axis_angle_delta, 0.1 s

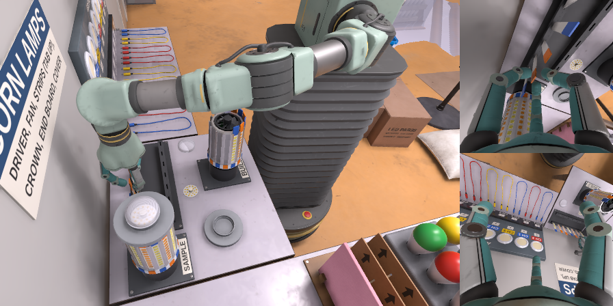R 522 -22 1239, 0 0 -100, 0 100 0, 142, tips 0 -82 147, 71 41 147, -71 41 147. L 615 427 907, 0 0 -100, -33 -94 0, 20, tips 0 18 146, 16 -9 147, -16 -9 147. Base. Camera 450 822 1449, -11 -66 -75, -99 9 7

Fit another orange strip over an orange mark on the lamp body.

right position: 0.0 0.0 0.0; rotation: 0.78 -0.56 -0.27 0.1
left position: 0.0 0.1 -0.1; gripper: 1.1; thumb: 0.0 -0.5 0.0; index: -0.4 0.2 0.0; middle: 0.5 0.3 0.0
base: 0.0 0.0 0.0
